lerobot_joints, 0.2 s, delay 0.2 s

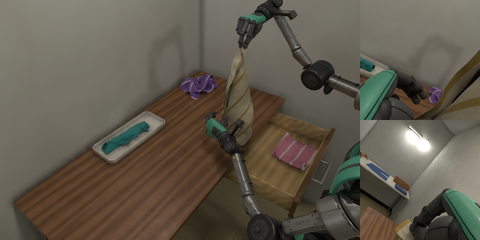R joints 92 17 -9 57 94 -100 -43, 578 -125 1270, 8 60 -80, 6 79 61, 0, tips 13 44 124, 23 45 124, 6 53 126, -10 43 56, -22 42 51. L joints 48 22 -54 88 -4 -16 118, 635 -76 940, 30 -92 -26, -94 -25 -22, 30, tips 15 -24 125, 24 -69 125, 6 -69 125, -10 -40 66, -21 -39 60. Torso joints 222. Base. Camera 166 796 1708, 49 -61 -62, -80 -60 -4
{"right_j1.pos": 91.5, "right_j2.pos": 17.3, "right_j3.pos": -8.8, "right_j4.pos": 57.1, "right_j5.pos": 94.3, "right_j6.pos": -100.1, "right_j7.pos": -43.4, "right_grip.pos": 0, "right_thumb_x.pos": 12.7, "right_thumb_y.pos": 43.7, "right_thumb_z.pos": 124.1, "right_index_x.pos": 22.5, "right_index_y.pos": 45.2, "right_index_z.pos": 123.8, "right_middle_x.pos": 6.0, "right_middle_y.pos": 52.7, "right_middle_z.pos": 126.5, "right_ring_x.pos": -10.0, "right_ring_y.pos": 42.6, "right_ring_z.pos": 55.6, "right_little_x.pos": -21.8, "right_little_y.pos": 41.5, "right_little_z.pos": 50.6, "left_j1.pos": 48.0, "left_j2.pos": 22.4, "left_j3.pos": -53.6, "left_j4.pos": 88.5, "left_j5.pos": -3.9, "left_j6.pos": -16.0, "left_j7.pos": 117.8, "left_grip.pos": 31, "left_thumb_x.pos": 14.9, "left_thumb_y.pos": -24.4, "left_thumb_z.pos": 124.5, "left_index_x.pos": 23.8, "left_index_y.pos": -69.1, "left_index_z.pos": 125.3, "left_middle_x.pos": 6.4, "left_middle_y.pos": -69.2, "left_middle_z.pos": 125.3, "left_ring_x.pos": -9.8, "left_ring_y.pos": -39.9, "left_ring_z.pos": 66.1, "left_little_x.pos": -21.5, "left_little_y.pos": -39.4, "left_little_z.pos": 59.7, "t1.pos": 222.3, "forward.pos": 0.0, "left.pos": 0.0, "turn_left.pos": 0.0}

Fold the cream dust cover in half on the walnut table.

{"right_j1.pos": 91.6, "right_j2.pos": 17.3, "right_j3.pos": -8.8, "right_j4.pos": 57.1, "right_j5.pos": 94.3, "right_j6.pos": -100.1, "right_j7.pos": -43.4, "right_grip.pos": 0, "right_thumb_x.pos": 18.8, "right_thumb_y.pos": 71.7, "right_thumb_z.pos": 110.3, "right_index_x.pos": 19.6, "right_index_y.pos": 35.8, "right_index_z.pos": 119.3, "right_middle_x.pos": 4.8, "right_middle_y.pos": 37.4, "right_middle_z.pos": 117.8, "right_ring_x.pos": -10.5, "right_ring_y.pos": 42.1, "right_ring_z.pos": 55.7, "right_little_x.pos": -21.4, "right_little_y.pos": 41.5, "right_little_z.pos": 50.6, "left_j1.pos": 48.0, "left_j2.pos": 22.4, "left_j3.pos": -53.6, "left_j4.pos": 88.4, "left_j5.pos": -3.9, "left_j6.pos": -16.0, "left_j7.pos": 117.7, "left_grip.pos": 30, "left_thumb_x.pos": 15.0, "left_thumb_y.pos": -26.4, "left_thumb_z.pos": 124.5, "left_index_x.pos": 23.8, "left_index_y.pos": -67.6, "left_index_z.pos": 125.3, "left_middle_x.pos": 6.3, "left_middle_y.pos": -67.8, "left_middle_z.pos": 125.3, "left_ring_x.pos": -9.9, "left_ring_y.pos": -39.8, "left_ring_z.pos": 66.1, "left_little_x.pos": -21.3, "left_little_y.pos": -39.4, "left_little_z.pos": 59.8, "t1.pos": 222.3, "forward.pos": 0.0, "left.pos": 0.0, "turn_left.pos": 0.0}
